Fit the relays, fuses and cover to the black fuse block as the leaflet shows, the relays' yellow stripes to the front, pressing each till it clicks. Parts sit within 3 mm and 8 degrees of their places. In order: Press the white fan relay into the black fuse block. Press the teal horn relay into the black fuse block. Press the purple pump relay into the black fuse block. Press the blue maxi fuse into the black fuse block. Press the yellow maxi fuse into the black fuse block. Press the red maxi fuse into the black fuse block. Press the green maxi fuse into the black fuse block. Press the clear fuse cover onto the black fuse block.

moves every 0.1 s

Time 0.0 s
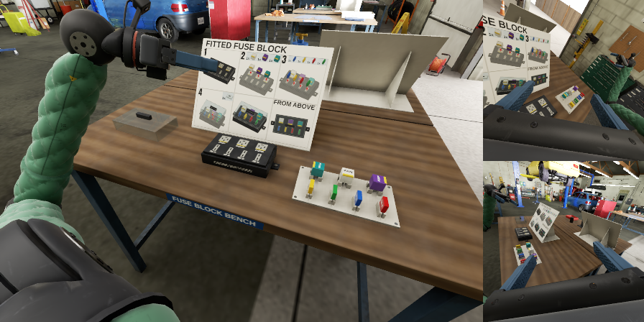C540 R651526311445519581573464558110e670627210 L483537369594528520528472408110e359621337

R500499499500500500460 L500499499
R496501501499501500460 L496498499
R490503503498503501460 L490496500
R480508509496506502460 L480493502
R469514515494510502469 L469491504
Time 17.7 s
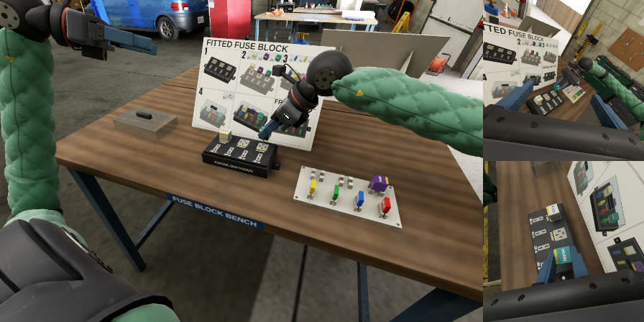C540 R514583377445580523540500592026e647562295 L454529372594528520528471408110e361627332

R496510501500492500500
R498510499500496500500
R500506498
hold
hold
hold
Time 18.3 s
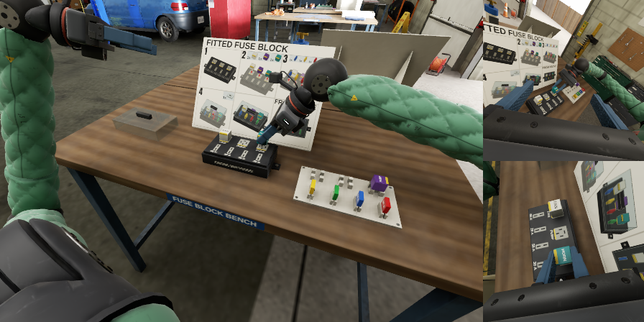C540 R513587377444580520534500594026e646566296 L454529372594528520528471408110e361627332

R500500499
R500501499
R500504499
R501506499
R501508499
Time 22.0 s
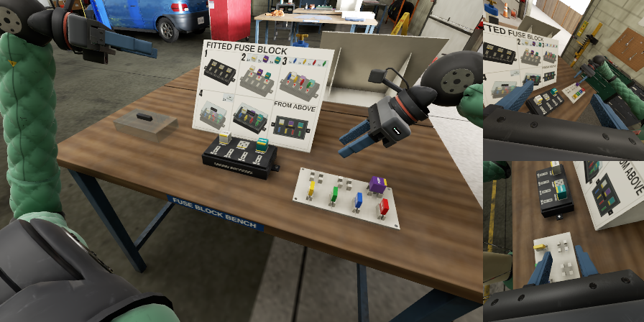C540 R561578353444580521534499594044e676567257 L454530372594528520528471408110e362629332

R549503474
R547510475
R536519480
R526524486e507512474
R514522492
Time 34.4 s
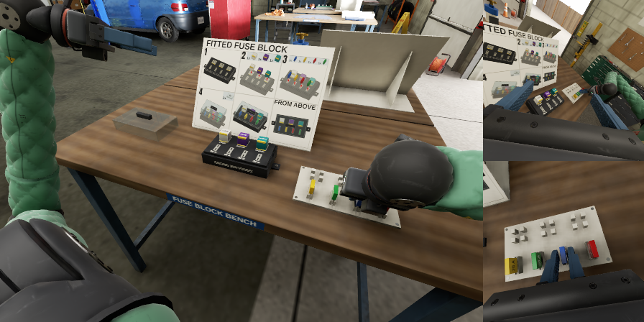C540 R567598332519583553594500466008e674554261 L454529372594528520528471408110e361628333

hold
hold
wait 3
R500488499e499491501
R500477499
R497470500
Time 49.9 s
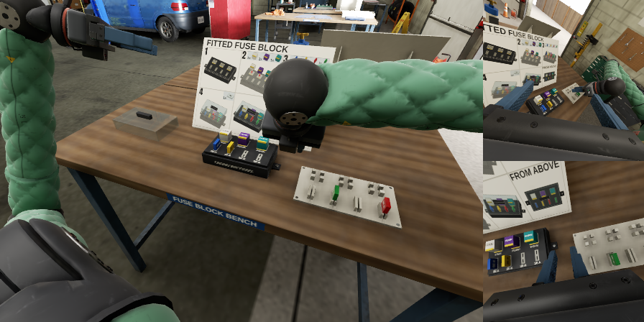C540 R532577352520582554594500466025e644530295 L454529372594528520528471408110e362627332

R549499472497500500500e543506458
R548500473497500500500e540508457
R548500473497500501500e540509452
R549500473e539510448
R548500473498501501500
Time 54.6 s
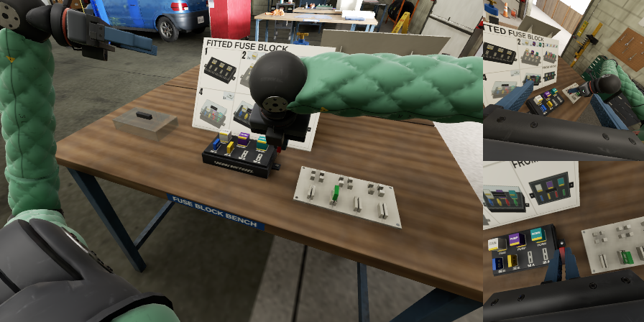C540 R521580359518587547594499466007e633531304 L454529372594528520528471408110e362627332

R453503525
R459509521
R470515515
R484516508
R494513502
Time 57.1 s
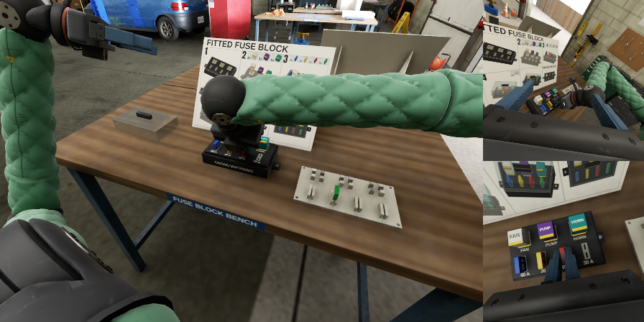C540 R502592369518587547594499465007e615538316 L454529372594528520528471408110e362627332

R499497499501500501518
hold
hold
hold
R500498499500499500500
R501498498
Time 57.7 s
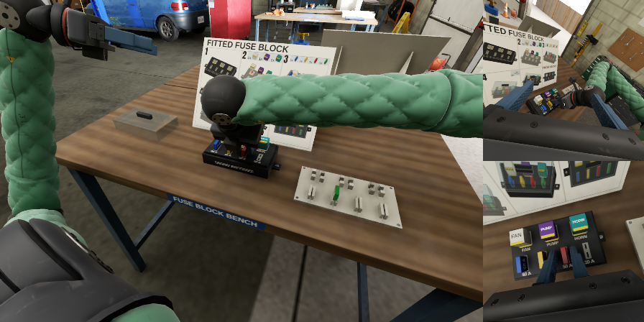C540 R502592369517586547594500466025e615538316 L454529372594528520528471408110e362627332

hold
hold
hold
R500484499
R501470498
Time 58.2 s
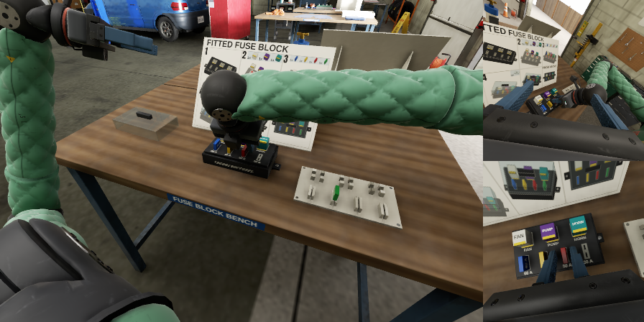C540 R502588369517586547594500466025e615537316 L454529372594528520528471408110e362627332

R507467495
R514472490501500500500
R525481484502500499500e521489486
R534487478503501499500e531491480
R541494473503501499500
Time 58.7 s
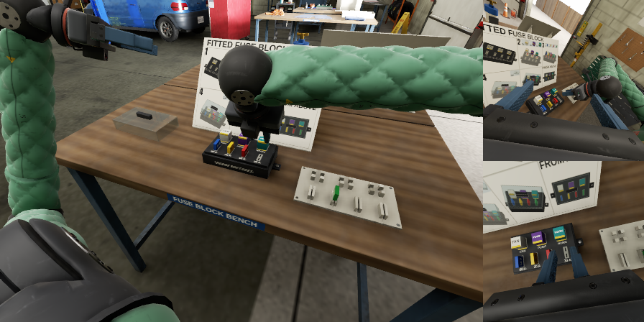C540 R514578362518585550594500466025e624529309 L454529372594528520528471408110e362627332

R544497470503500499500
R545498470503500499500
R545498470502500499500
R546499470502500498500
R545500470503500498500e539503462
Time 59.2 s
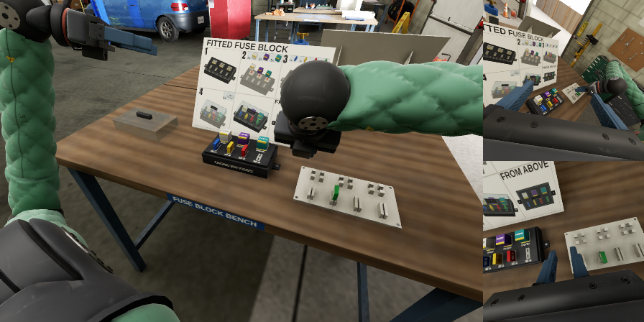C540 R535577349519582554594500466025e647530292 L454529372594528520528471408110e362627333

R544506470503501499500e539506460
R543512471503501499500e536511460
R533520478502500499500
R523525485501500499500
R511522492501500499500
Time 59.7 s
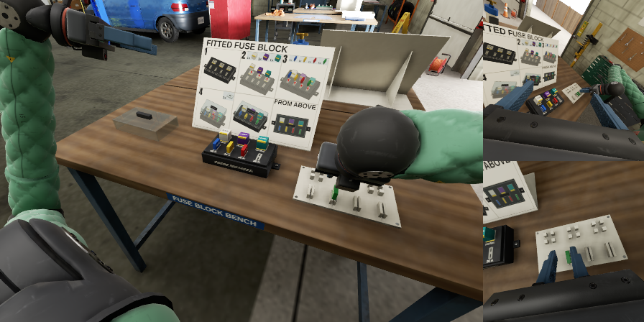C540 R553585337521579558594500466025e663536275 L454529372594528520528471408110e361628333

R504515496
R500507498
hold
hold
hold
R501503500
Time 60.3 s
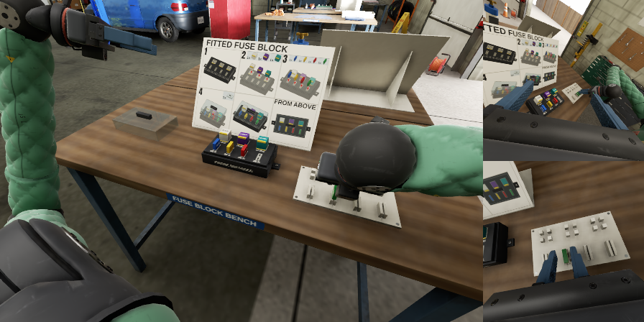C540 R554589336521579558594500466025e664539275 L454529372594528520528471408110e361628333

R501508500
R501514500e501510502
R500515499e500509503
R500511499
R500507498
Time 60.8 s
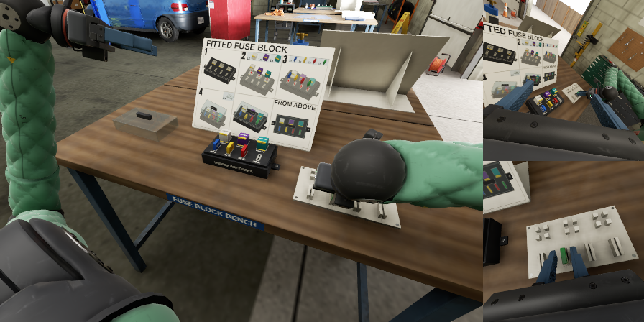C540 R555596337521579558594500466025e664543275 L454529372594528520528471408110e362628333

R500503499
hold
hold
R501498498500500500474
hold
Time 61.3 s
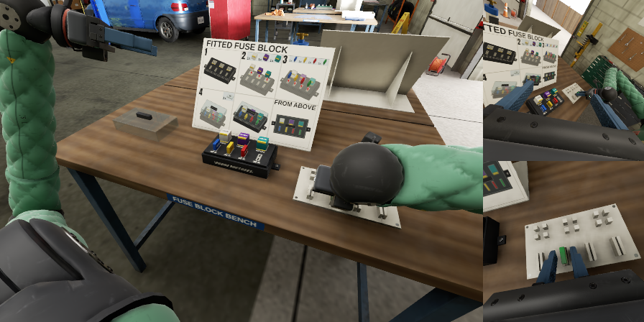C540 R555597337521579558594500466024e664543275 L454529372594528520528471408110e362628333

hold
R500499499
hold
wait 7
R500489499
R499478499
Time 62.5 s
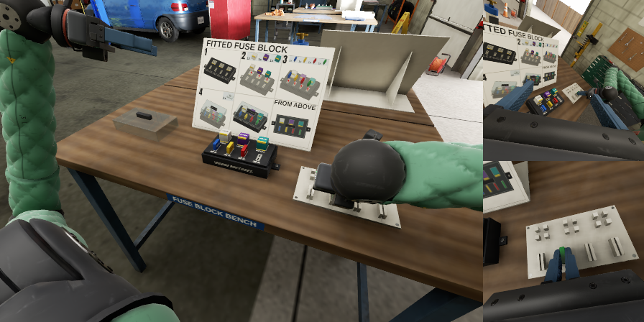C540 R555595337521579558594500466007e664543275 L454529372594528520528471408110e361628332

R497470501
R493468504e493480505
R483470511e483480517
R471474518e475483529
R461482526e465489540
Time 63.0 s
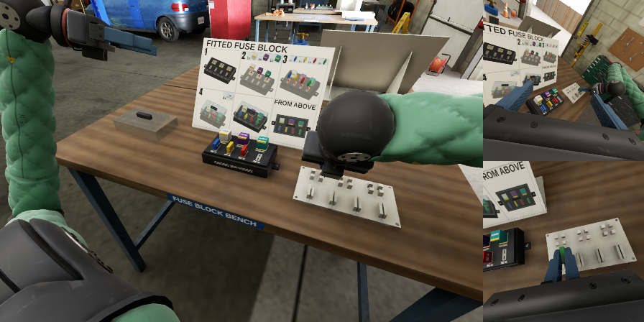C540 R546580343521579558594500466007e658533281 L454529372594528520528471408110e361628333

R457491529e460494543
R455496530e458498543
R455497530e458500540
R455499529e455502538
R455502529e454504536
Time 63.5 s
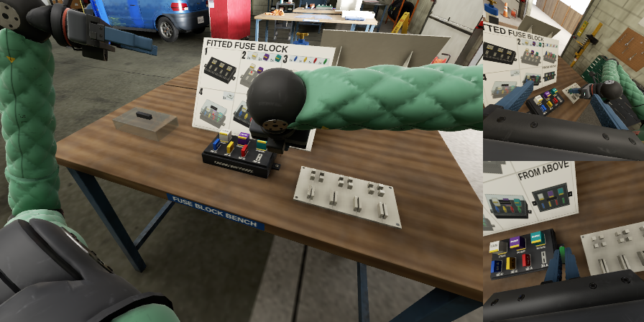C540 R525579357522579557594499465007e636530302 L454529372594528520528471408110e362627333

R462509525e463508529
R471516519e472512522
R484517510
R494513502
R500506499
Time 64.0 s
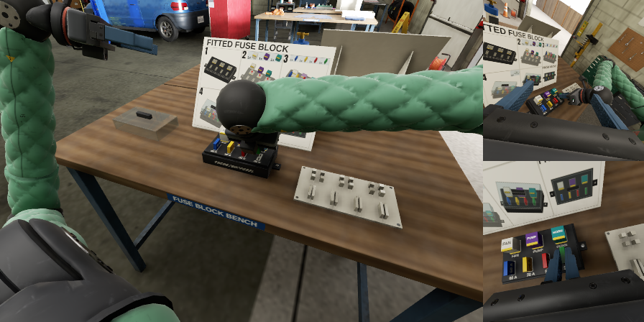C540 R512586365521579558594500466007e623533311 L454529372594528520528471408110e362627332

hold
hold
hold
R501500498
R501501498
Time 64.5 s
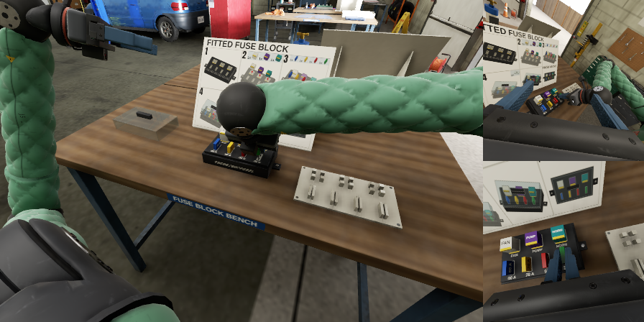C540 R512587365521579558594500466007e623534311 L454529372594528520528471408110e362627333

R501504499
R500506499
R500509499
R500511499
R500511499
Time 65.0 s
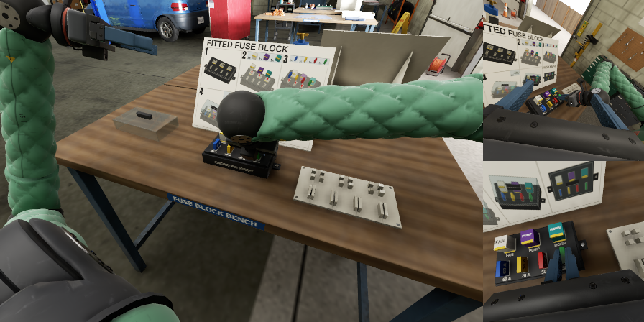C540 R512590366522578558594500466007e623536312 L454529372594528520528471408110e362627333

R500511499
R500509499
R500507499
R500503499
R500498499
hold
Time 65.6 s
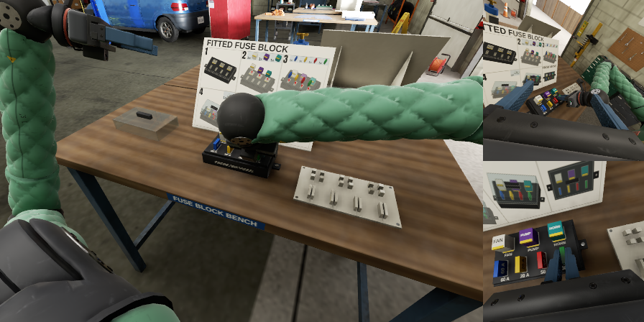C540 R512591366522579558594499466007e623536312 L454529372594528520528471408110e362627333

R500497499
hold
hold
R500497499501500500518
hold
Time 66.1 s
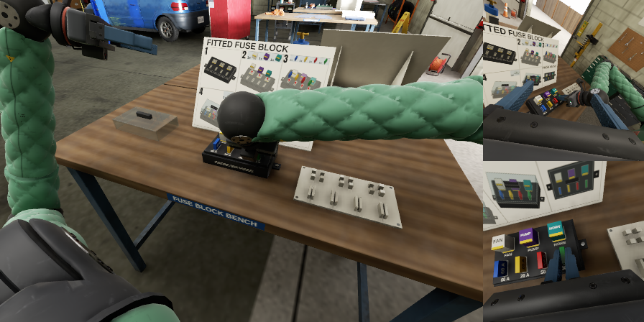C540 R512591365522579558594500465009e623536311 L454529372594528520528471408110e362627333

hold
hold
hold
hold
R500485498 L497502503500499502470
R501470498 L492507509499497504500
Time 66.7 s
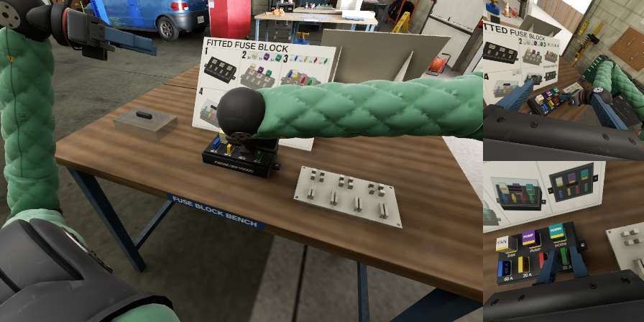C540 R512587365522578558594500466025e623535311 L453530373593530521530472409104e361627332

R504462495e504481494 L485513518497493507500
R510463491e510481490 L480519525496490510500
R520467483e519484484 L476523530495489513500
R529471475 L475524532494488514500
R537477469 L474525533494488514500
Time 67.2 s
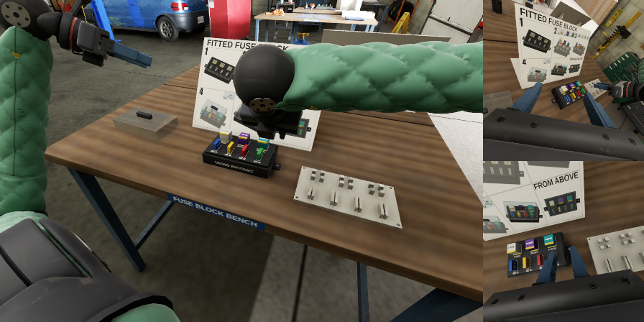C540 R522571358521578558594500466025e631526304 L442542388581549533551471419080e356624328

R540482466 L474525533495488514500
R541486465499500500500 L473526533495487515500
R540487465e537498464 L473526531495487515500
R541488465e537498461 L473527530494487514500
R541488465e537501459 L473530530494487514500
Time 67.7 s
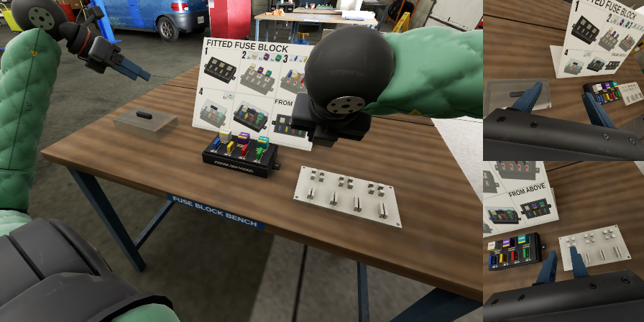C540 R543564341521579558594500466025e652523285 L427556405558570542573479435080e349618324

R537490469e533502461 L474531529495487515500
R531492474 L476533527495488515500
R522493481 L477535524495488514500
R514495487 L479538521494488514500
R506498494 L484536515495488513500
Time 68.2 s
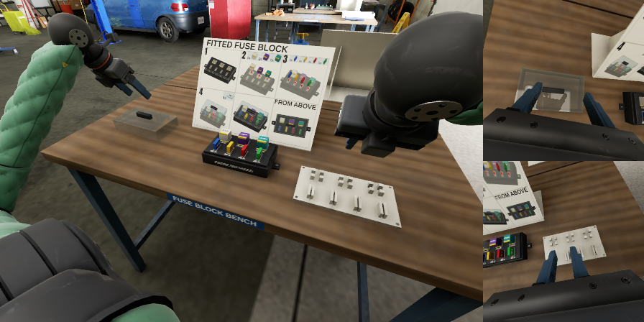C540 R555561331521579558594500466025e664524269 L415575418529586542588493453080e344612320

R502499497 L490531509496490511500
L494523503498494507500e494494494
L498515500499497504500e496497495
L500506499
hold
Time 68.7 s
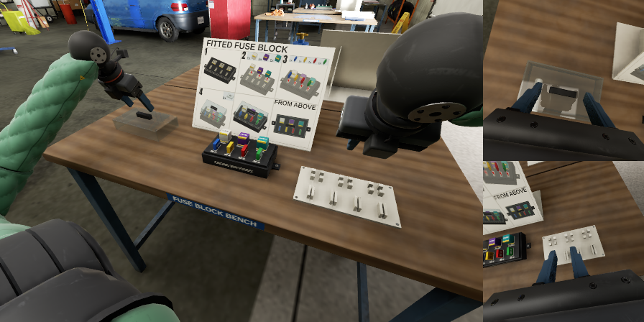C540 R555561331521579558594500466025e665524269 L413585420518589541592500461080e342610318

L500498499
hold
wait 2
L501503498
L502508498
L502513498
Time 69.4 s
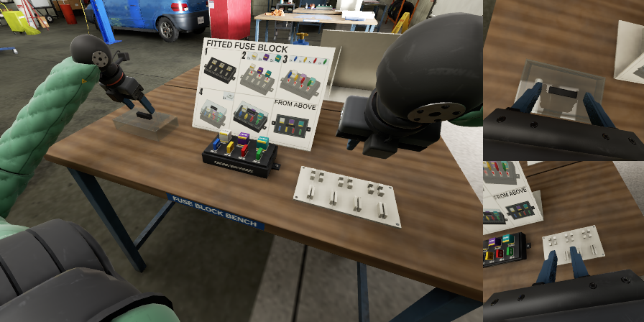C540 R555561331521579558594500466025e665524269 L413587420518589541592500461080e342612317

L501514498
L501512498
L500507498
L500503498
hold
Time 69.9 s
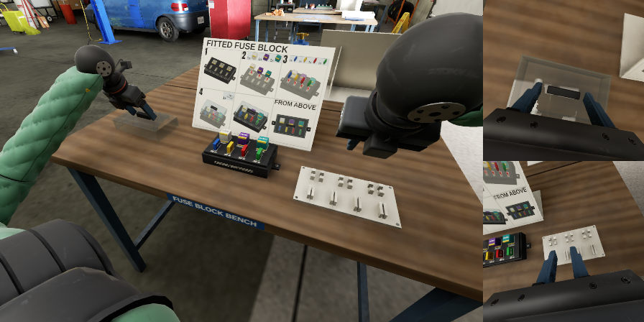C540 R555561331521579558594500466025e665524269 L414593420518589541592500461080e342615314

hold
L500498499500500500460
L500498499500500500460
L500498499500500500460
L501498499500500500460
L500498499500500500490
L500498499500500500490
